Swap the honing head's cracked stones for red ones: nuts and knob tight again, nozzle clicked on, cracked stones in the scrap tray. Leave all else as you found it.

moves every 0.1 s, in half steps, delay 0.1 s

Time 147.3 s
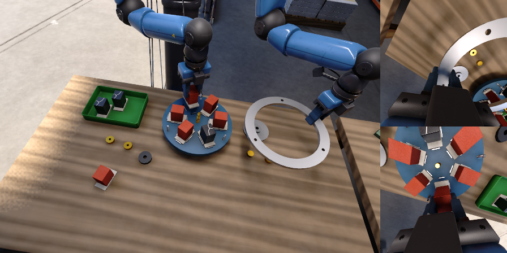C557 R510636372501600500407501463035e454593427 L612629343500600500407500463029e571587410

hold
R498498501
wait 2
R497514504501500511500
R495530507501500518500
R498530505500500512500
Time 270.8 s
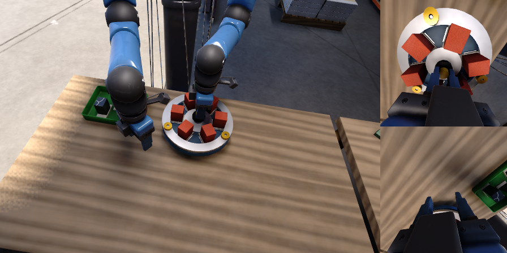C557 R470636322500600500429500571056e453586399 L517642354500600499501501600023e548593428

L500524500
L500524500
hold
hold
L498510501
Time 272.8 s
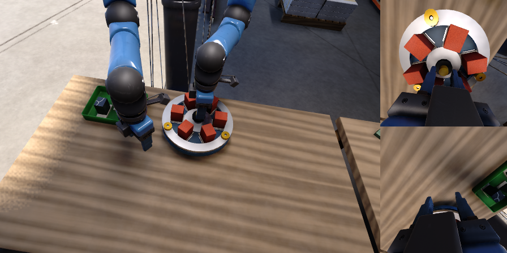C557 R470636322500600500429500571056e453586399 L517639354500600500502500600038e547593427

L510476501500490500500
L524486503500482500500
L547492502500472500500
L570496503500462500500
L594498505500458500500
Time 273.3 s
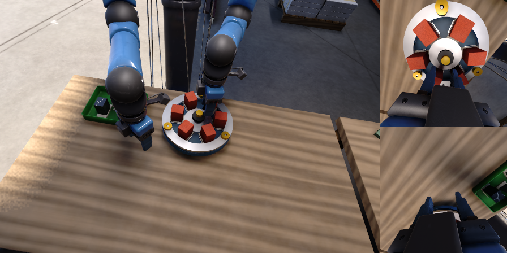C557 R470636322500600500429500571056e453586399 L525635354500600500485500599038e549593428

L613500506500458500500
L622500506500458500500
L624502505500458500500
L622504506501458497500
L619506505501458497500
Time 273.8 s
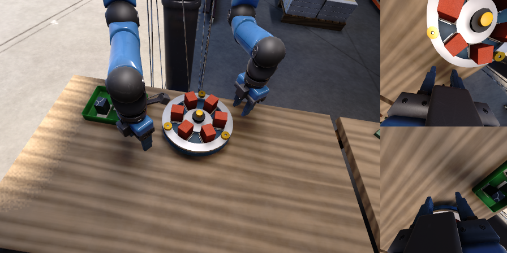C557 R470636322500600500429500571056e453586399 L556635356499600500447499585038e553594433

L603504505499462498500
L582504503499466498500
L554504502501476497500
L533502502502484499500
L514500501
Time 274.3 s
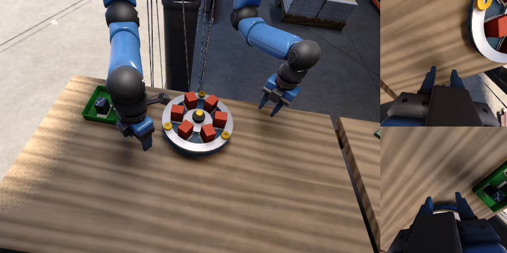C557 R470636322500600500429500571056e453586399 L578636357500600500424500565038e555594432

hold
L500500500
hold
hold
hold
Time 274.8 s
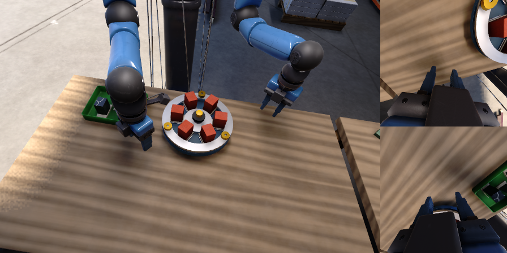C557 R470636322500600500429500571056e453586399 L580636357500600501423499564038e556594431

hold
hold
hold
hold
hold
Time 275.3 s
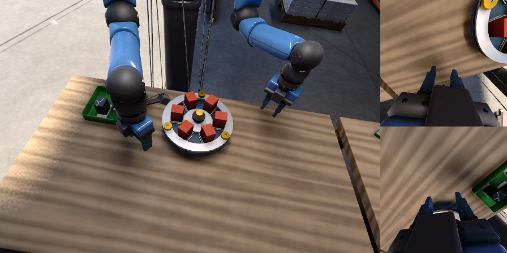C557 R470636322500600500429500571056e453586399 L580636357500600501423499564038e556594431

done
